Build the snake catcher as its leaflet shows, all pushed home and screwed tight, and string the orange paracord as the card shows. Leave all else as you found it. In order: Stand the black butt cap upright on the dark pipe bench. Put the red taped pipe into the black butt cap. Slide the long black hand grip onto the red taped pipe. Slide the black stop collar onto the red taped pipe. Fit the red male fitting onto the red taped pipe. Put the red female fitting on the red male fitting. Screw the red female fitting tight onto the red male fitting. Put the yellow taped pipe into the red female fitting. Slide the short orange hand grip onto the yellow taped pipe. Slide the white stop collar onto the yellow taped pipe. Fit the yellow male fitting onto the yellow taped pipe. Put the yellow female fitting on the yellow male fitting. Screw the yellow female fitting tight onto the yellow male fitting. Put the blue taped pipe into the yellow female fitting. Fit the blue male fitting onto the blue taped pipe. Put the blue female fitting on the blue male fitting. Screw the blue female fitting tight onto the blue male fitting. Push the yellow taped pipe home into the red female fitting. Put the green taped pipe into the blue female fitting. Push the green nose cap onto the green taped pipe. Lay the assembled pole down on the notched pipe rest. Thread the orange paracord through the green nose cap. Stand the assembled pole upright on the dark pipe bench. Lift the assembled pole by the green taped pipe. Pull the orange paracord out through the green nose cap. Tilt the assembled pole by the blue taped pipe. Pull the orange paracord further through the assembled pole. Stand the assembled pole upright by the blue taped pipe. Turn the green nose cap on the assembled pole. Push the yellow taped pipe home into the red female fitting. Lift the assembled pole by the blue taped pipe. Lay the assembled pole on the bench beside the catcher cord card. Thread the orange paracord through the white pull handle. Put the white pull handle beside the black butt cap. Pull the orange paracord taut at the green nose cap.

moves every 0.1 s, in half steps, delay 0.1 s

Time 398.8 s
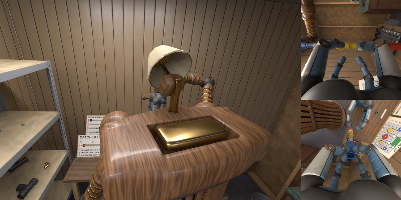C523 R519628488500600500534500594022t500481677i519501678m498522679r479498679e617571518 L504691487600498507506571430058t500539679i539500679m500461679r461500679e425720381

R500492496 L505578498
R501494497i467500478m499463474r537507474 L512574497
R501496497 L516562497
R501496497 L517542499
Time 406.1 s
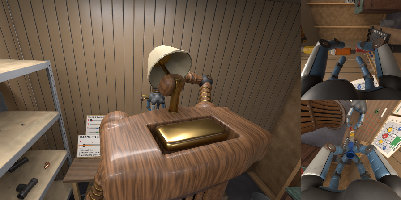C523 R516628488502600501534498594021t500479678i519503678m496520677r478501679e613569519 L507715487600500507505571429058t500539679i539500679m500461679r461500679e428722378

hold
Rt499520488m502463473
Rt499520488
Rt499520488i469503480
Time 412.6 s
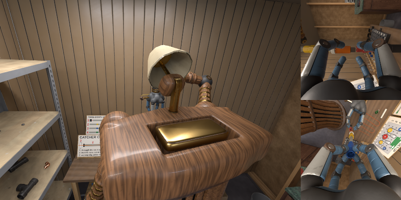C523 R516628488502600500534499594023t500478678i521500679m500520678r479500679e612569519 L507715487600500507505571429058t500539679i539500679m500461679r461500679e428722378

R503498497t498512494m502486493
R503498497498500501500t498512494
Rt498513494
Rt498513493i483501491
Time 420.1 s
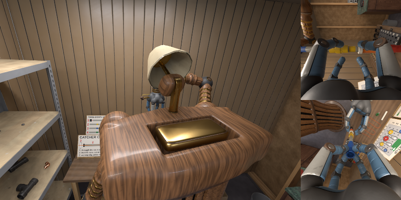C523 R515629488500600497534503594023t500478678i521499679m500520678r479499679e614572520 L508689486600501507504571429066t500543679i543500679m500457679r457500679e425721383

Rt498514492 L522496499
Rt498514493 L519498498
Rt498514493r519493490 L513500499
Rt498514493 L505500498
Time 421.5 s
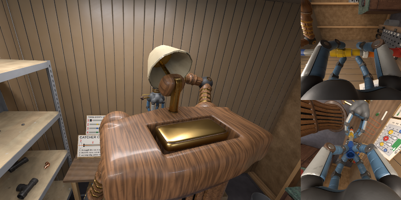C523 R516629488500600497534503594023t500478678i521499679m500520678r479499679e614572520 L513688487600500507505571429052t500536679i536500679m500465679r464500679e428721385

Rt499514492 Lt500496500m500501500r505500500
Rt499514492 Lt500496500r505500500
Rt499514492 Lt500496500r505500500
Rt499514492 Lt500496501r505500500
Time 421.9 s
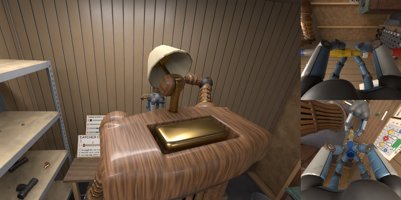C523 R516629488500600497534503594023t500478678i521499679m500520678r479499679e614572520 L513688487600500507505571429045t500531679i536500679m499467679r470500679e428721385

Rt499514492 Lt500496501r505500500
Rt499514492 Lt500495500r505500500
Rt499514492 Lt500498499i497500499m501504499r503500499
Rt499514492 L501498497t500494497i491500497m501510496r508500496
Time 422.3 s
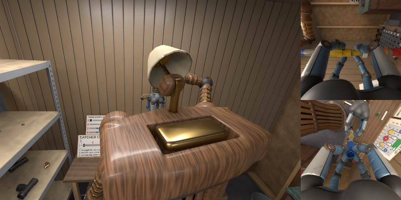C523 R516629488500600497534503594023t500478678i521499679m500520678r479499679e614572520 L513688487600500507505571429041t500527680i536500679m499466679r474500680e428721385

Rt499514492 Lt500491494i486500494m501515493r513501492
Rt499514492 Lt500489494i485499494m501515493r515501492
Rt499514492 Li489498496
Rt499514492 Lt500491496i491498496m502512495r513503494
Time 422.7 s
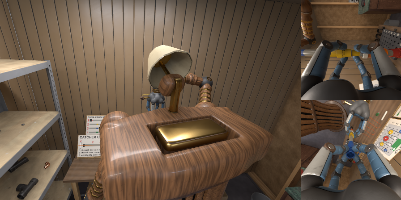C523 R516629488500600497534503594023t500478678i521499679m500520678r479499679e614572520 L514688487600500507505571429035t500526678i530501677m498471678r477498678e428721385

Rt499514492 Li491497496
R501498497t499514492 L501496497
R501496497t499514492
R501494497t499514492 L501496497
Rt499514492 L501496497r513504493
R502498495t499514492r519493489
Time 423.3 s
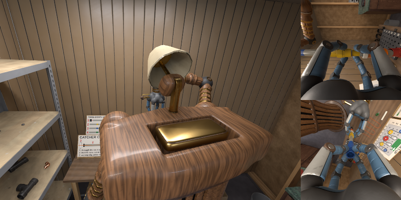C523 R516628488500600497534503594023t500478678i521499679m500520678r479499679e614572520 L514687487600500507505571429035t500526678i530501677m498471678r477499678e428721385

Rt499514492 L503498497502500499500
R502498495t499514492 Li491496496r513505493
R500498496502500499500t499514492 L504498498
R500498496t499514492
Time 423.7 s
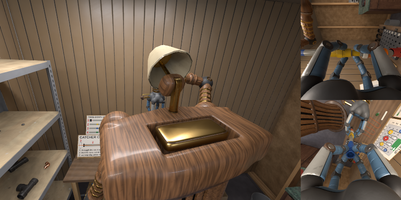C523 R516628488500600497534503594023t500478678i521499679m500520678r479499679e614572520 L514687487600499507505571430035t500526678i530501677m498471678r477499678e428722385

Rt499514492 L503500497
Rt499514492
Rt499514492 Li492495496r513506493
Rt499514492
Rt499514492
Rt499514492
R500500496t499514492
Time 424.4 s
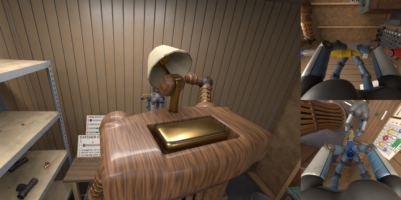C523 R516628487500600498534502594023t500478678i521499679m500520678r479499679e614571520 L514687487600499507505571430035t500526678i531501677m498471678r477499678e428722385

Rt499514492 Lt499490495m501511495r513507493
Rt499514492 L503500497
Rt499514492
R501500497t499514492m502490495 L501500497
R501502497t499514492 L501502497
R500502496t499514492 L501504497t499490495i492494497m502511496r513508493
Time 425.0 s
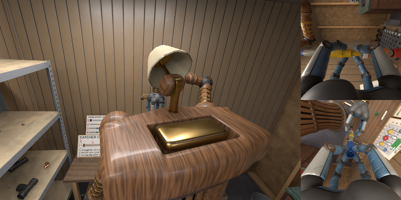C523 R516628487500600498534502594023t500478678i521499679m500520678r479499679e614571520 L515688487600499507505571430035t500526678i530501677m498471677r477499678e428722385

R500504496t499514492 L501504497
R501504497t499514492 L501504497
R501506497t499514492 L499506498
R500508496t499514492 L499508498
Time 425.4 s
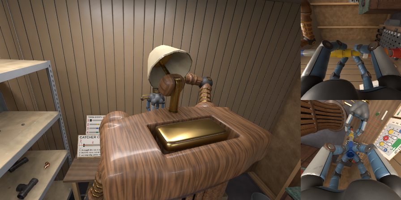C523 R516630487500600498534502594023t500478678i521499679m500520678r479499679e614572520 L515689487600499507505571430035t500526678i531501677m498471678r476500678e429722385

R500510496t499514492 L501510497
R501510497t499514492 L500510496
R501510497t499514492 L500510496500500500500t499490495
R501506497t499514492 L501506497t499490495
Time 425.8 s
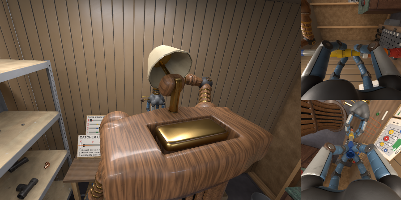C523 R516632487500600498534502594023t500478678i521499679m500520678r479499679e614573521 L515691487600499507505571430035t500526678i531501677m498471678r476500678e429722384

Rt499514492 L501502497t499490495m503510495
Rt499514492 Lt499490495i492493497r514508493
Rt499514492 Lt499490495
R500498496t499514492 Lt499490495
Rt499514492 Lt499490495
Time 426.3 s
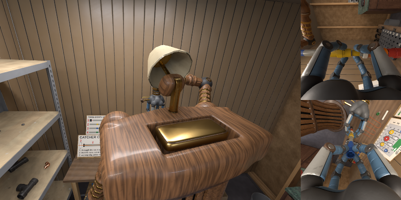C523 R516633487500600498534502594023t500478678i521499679m500520678r479500679e614573521 L515692487600499507505571430035t500526678i531501677m498471678r476500678e429722383

Rt499514492 Lt499490495
Rt499514492 Lt499490495
R500500496t499514492 Lt499490495
Rt499514492 Lt499490495
Rt499514492 Lt499490495
Rt499514492 Lt499490495
Rt499518490i479499489m501486493r523493487 Lt499490495i493493497
Rt499525484i469499480m501476485r533494478 Lt499490495
Rt499526483i467499478m501474483r535494476 Lt499490495m503510496
Rt499526483 Lt499490495
Rt499524484 Lt499490495
Rt499524484 Lt499490495
Rt499524484m502474484 Lt499490495
Rt499524484 Lt499490495
Rt499524484 Lt499490495
Rt499524484 Lt499490495
R501502497t499524484 L501502497t499490495
R501506497t499524484 L501504497t499490495
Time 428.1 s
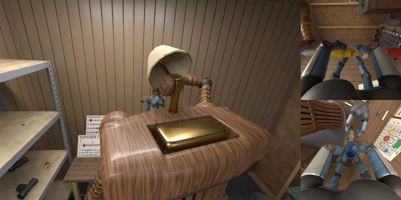C523 R516633487500600498534502594022t500479677i520499679m500520678r479500679e614574521 L515692487600499507505571430035t500526678i531501677m498471678r476500678e429722383

R501508497t499524484 Lt499490495
R501512497t499524484r534493477 Lt499490495
R499516498t499524485 Lt499490495
R499520498t499524485 Lt499490495
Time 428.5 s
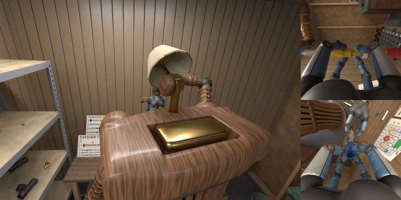C523 R516634487500600498534502594021t500479677i520499679m500520678r479500679e614574521 L515693487600499507505571430035t500526678i531501677m498471678r476499678e429722383

R501524497t500521487i466501477m500469479r534501477 Lt499490495
R503528497 Lt499490495
R500498500 Lt499490495
Lt499490495
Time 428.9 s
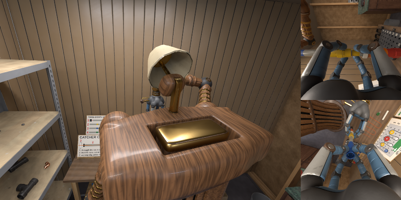C523 R516634487500600498534501594021t500479677i519500678m500519677r480499678e613574521 L515693487600499507505572430035t500526678i531501677m498471678r476499678e429722383

Lt499490495m503511495
R502500495 Lt499490495
Lt499490495
Lt499490495
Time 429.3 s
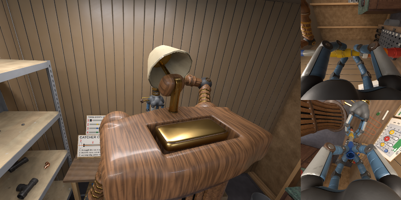C523 R516634487500600498534502594021t500479677i518500678m499520677r480499678e613574521 L515693487600499506505571430035t500526678i531500677m498471678r476499678e429722383

Lt499490495r514508492
R501498497 Lt499490495
Lt499490495
Lt499490495
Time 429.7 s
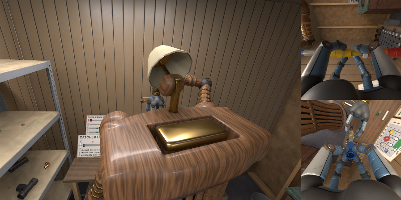C523 R516634487500600498534502594021t500479677i518500678m499520677r480499678e613574521 L515693487600499506505571430035t500526678i531500677m498471678r477499678e429722383

Lt499490495
Lt499490495
R501500497t500511494i483500490m501483491r518501490 Lt499490495
Rt500500499i500499500m500499500r501500500 Lt499490495
Rt500499500i501500500m500501500r499500500 Lt499490495
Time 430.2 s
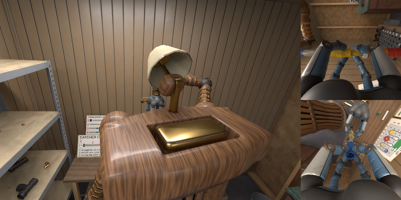C523 R516634487500600498534502594022t500479677i518500678m499521678r480499678e614574521 L515693487600499507505571430035t500526678i531500677m498471678r477499678e429722383

Rt500499500i502500500m500501500r498500500 Lt499490495
Rt500498500i502500500m500501499r497500500 Lt499490495
Rt500497500i503500500m500502499r496500500 Lt499490495
Rt500492500i511500500m500508500r492500500 Lt499490495
Rt500493501i512500500m501509501r492500500 Lt499490495
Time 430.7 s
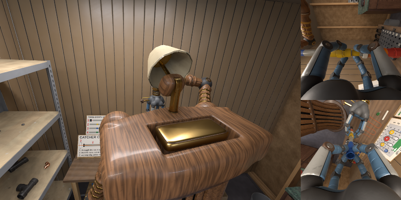C523 R516634487500600498534502594029t500475677i522500678m499524678r477499678e614574521 L515693487600499507505571430035t500526678i531500677m498471678r477499678e429722383

Rt500496501i509500500m501507501 Lt499490495
Ri503500501m501503501 Lt499490495
Lt499490495
Lt499490495
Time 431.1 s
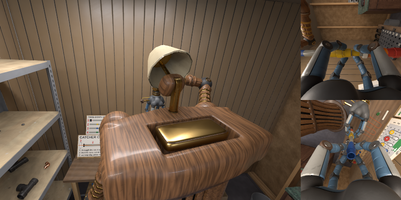C523 R516634487500600498534502594042t500470678i532500679m500531679r469499678e614574521 L515693487600499507505571430035t500526678i531500677m498471678r477499678e429722383

Rm500499500r500501500 Lt499490495
Lt499490495m504511495
Lt499490495
Lt499490495
R500492496 Lt499490495i493494498
R500484496 Lt499490495
R501474497 L498498496t499490495
R501464497 Lt499490495i493494497
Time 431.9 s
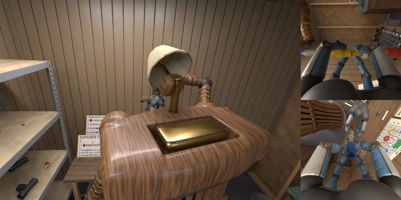C523 R516632487500600498534502594041t500470678i531500679m500531679r469500678e614573521 L515693487600499507505571430035t500526678i531500678m498471678r477499678e429722383

R501456497 L501498497t499490495
R500454496 Lt499490495
R501460497 Lt499490495
R499472498 Lt499490495r514508493
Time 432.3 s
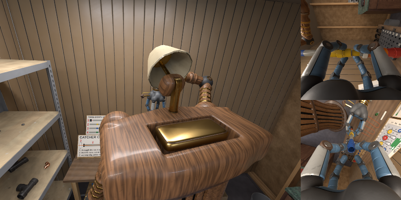C523 R516623487500600498534502594041t500470678i531500679m500531679r469500678e614570519 L515693487600499507505571430035t500526678i531500678m498471678r477500678e429722383

R499482498 Lt499490495
Lt499490495
Lt499490495
Lt499490495
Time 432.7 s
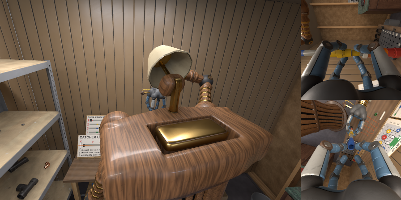C523 R516619487500600498534502594041t500470678i531500679m500531679r469500678e613568518 L515693487600499507505571430035t500526678i531500678m498471678r476500678e429722383

Lt499490495
R505494498500502500500t500496500i504500500m500504500r496500500 Lt499495498i497497499m502505498r507504497
R514486502500506500500 Lt500501500i499500500m500501500r501500500
R536486512500512500500 Li501500500m500499500r499500500
R561490523500520500500 Lt500501500i502499500m500498500r498500500
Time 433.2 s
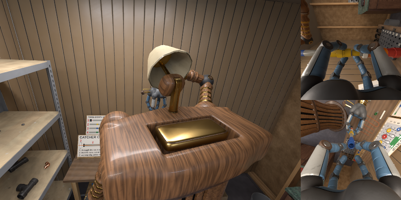C523 R517618488500600498536502593047t500467678i533500679m500533679r467500678e615568518 L515693487600499507505571430036t500527679i531501678m498471678r476499678e429722383

R581496534502528499500 L501500497t500501500i503499500m501498500
R591498538502530499500 Lt500502500i503499500m501497500r498501500
R592500540500532500500 L492500497t500508499i507499500m502493500r490501499
R591506538499532498500 L472500495t500509499i508498500r490501500
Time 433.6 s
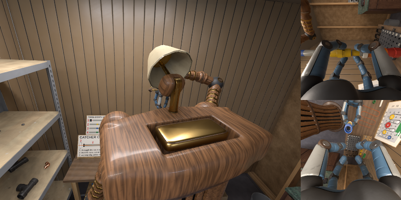C523 R533617495499600499553501585049t500466679i535500679m500534679r466500679e633571511 L514693487600499507505571430041t500529679i533501678m498468678r474499678e429722383

R587518538501532497500 L447504493500500504500t500505500i505499501m501496501
R580532537501534497500 L424514492499500513500i501500501m501500501r497500501
R574546533501534497500e571528449 L412530493501502526500i497500501
R568558529503532497500e564530452 L411546496498502540500i496500500
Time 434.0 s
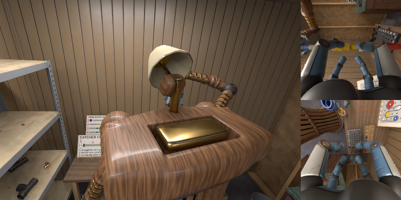C523 R553621504499600498573502569049t500466679i535500679m500534679r466500679e654578500 L504694487600504507502571430054t500536678i540500679m499463679r465500678e423719381

R564566526503532497500e560514443 L416554498497502547500
R562570525502532499500e556500434 L420556498497502552500i498500500
R561570523502532499500e549512443 L422556497498500554500
R563572522502532499500e544534456 L424556497498500554500
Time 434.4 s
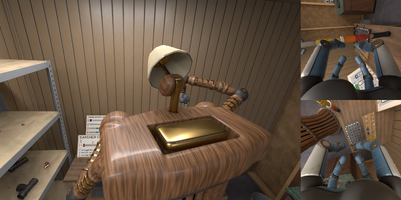C523 R568636511500600499588501548049t500466679i535500679m500534679r465500679e668582486 L485707487593537505477566429052t500536679i536500679m500464679r465500679e404708383

R559570524502530499500e538538463 L425560498498502554500
R557566525502528499500e533536466 L424560501498502554500
R547554521502524499500e526528471 L425558498496500554500
R532538512502518499500 L425558498498500554500
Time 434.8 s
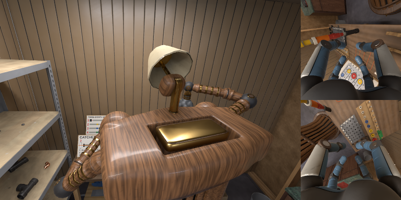C523 R582652517500600499596500526049t500466679i535500679m500534679r465500679e677590476 L467722487571571504453551428052t500536679i536500679m500464679r465500679e389695387

R518522505504510498500 L425560498498500554500
L424562497498500555500
L425562498498502555500
R498498496500500500500 L428566499498502554500
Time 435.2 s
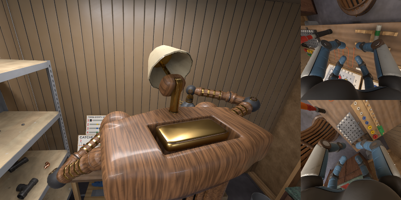C523 R587658519500600500598500517049t500466679i535500679m500534679r465500679e680593473 L449736487537593502436527428052t500536679i536500679m500464679r465500679e380685392

L438572499496500545500
L455580498498500534500e500492529
L474574496499500522500
L491558495
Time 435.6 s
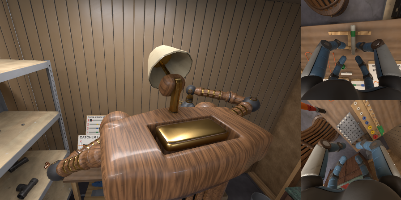C523 R587658519500600500598500517049t500466679i535500679m500534679r465500679e680593473 L434753488504600500431503428052t500536679i536500679m500464679r465500679e377680398

L500536496
L500514496
hold
hold
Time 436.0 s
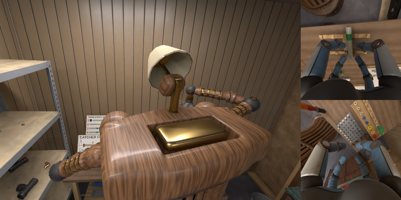C523 R587658519500600500598500517049t500466679i535500679m500534679r465500679e680593473 L433762488500600500431500428052t500536679i536500679m500464679r465500679e379682399

hold
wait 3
R499496498
L499500498
R498498496
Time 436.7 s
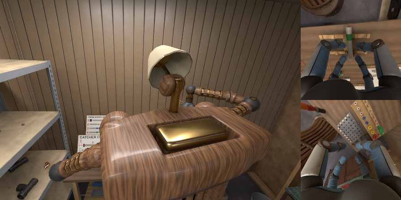C523 R587658519500600500598500517049t500466679i535500679m500534679r465500679e680593473 L433762488500600500431500428052t500536679i536500679m500464679r465500679e379682399

hold
Lt500498500i497500500m500503500r502500500
L501506497t500496500i495500500m500505500r505500500
L502514499500498500500t500496500i495500500m500506500
L503526501500496500500t500496500i496500500r504500500
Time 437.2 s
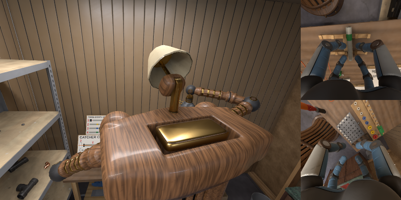C523 R586658519500600500598500517049t500466679i535500679m500534679r465500679e680593473 L433763488500600500431500428046t500533679i533500679m500467679r467500679e379682399

L503534501501496502500t500497499i495500498m500505498r504500498
L504538500503496501500t500499500i499500500m500501500r501500500
L503536501502496499500t500498499i496500498m500505498r504500498
L502528499t500495498i491500497m500509497r508500497
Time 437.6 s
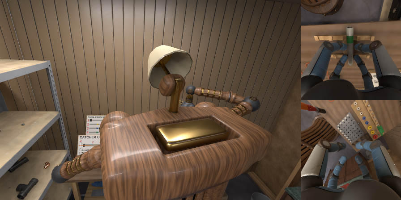C523 R587658519500600500598500517049t500466679i535500679m500534679r465500679e680593473 L434771488500600500433500426039t500530678i529500678m500471678r471500678e382685399

L501518497500498500500t500500501i499500500m500501500r501500500
L502508499t500498499i496500498m500504498r504500499
Lt500503502i506500502m500494502r496500503
Li506500502m499494502r495499502
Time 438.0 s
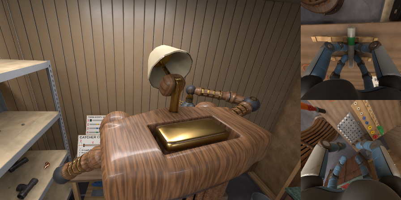C523 R587658519500600500598500517049t500466679i535500679m500534679r465500679e680593473 L434774489500600500434500425033t500528678i525500677m501475677r474501677e383687399

Li507500503m499492503r494499503
Li502500501m499497501r497499501
Lm500500501r501500500
Li498500500m500501500
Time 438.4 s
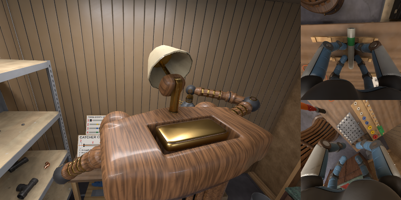C523 R586658519500600500598500517049t500466679i535500679m500534679r465500679e680593473 L434774489500600500434500425041t500530679i531500679m500469679r469500680e383687399

L497496499t500499500
hold
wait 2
L498500496t500494500i494500500m500506500r506500500
hold
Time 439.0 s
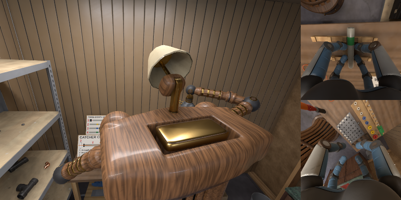C523 R587658519500600500598500517049t500466679i535500679m500534679r465500679e680593473 L434774489500600500434500425039t500529679i529500679m500470679r471500679e383687399

Lt500494500i494500500m500506500r506500500
Lt500498498i496501498m500503498r503500498
L501500497t500495497i492501496m500508496r507500496
Lt500493496i489501494m499511494r510500495
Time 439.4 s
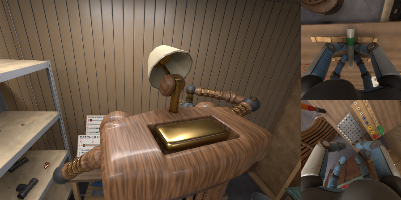C523 R587658519500600500598500517049t500466679i535500679m500534679r465500679e680593473 L434774489500600500434500425033t500526680i526499680m500473680r474500680e383687399

Lr509499496
Lm499509496
Li491502495
Li491503496r508498496
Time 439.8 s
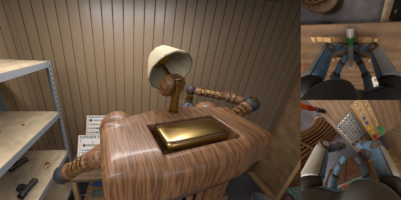C523 R587658519500600500598500517049t500466679i535500679m500534679r465500679e680593473 L434774489500600500434500425030t500525679i525498679m501475679r475501679e383687399

hold
hold
R499494498 L499496498
R499484498e498488505 L499484498e498482505
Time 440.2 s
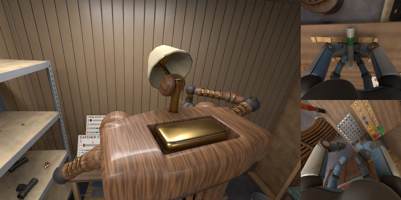C523 R587658519500600500598500517049t500466679i535500679m500534679r465500679e680593473 L434774489500600500434500425030t500525679i525499679m501475679r476501678e383687399

R500468496e500472504 L499468498i490504496r507497497e498466505
R500454496e499460503 L499454498e500458504
R500448496e497456503 L501448497e499458503
R498454496e498458505 L499454498e500460504
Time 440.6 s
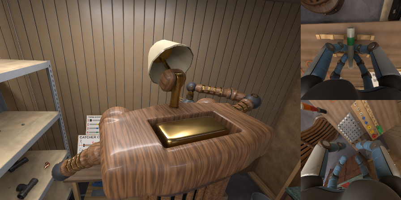C523 R587650519500600500598500517049t500466679i535500679m500534679r465500679e680587473 L434766489500600500434500425030t500525679i525499679m501475679r476501678e383681399

R498462496e496462506 L499462498m497508497e502462504
R499462498e498462505 L501462497e502462504
R499458498e498462505 L501460497e501460502
R498458496e498460505 L498460496e501460502
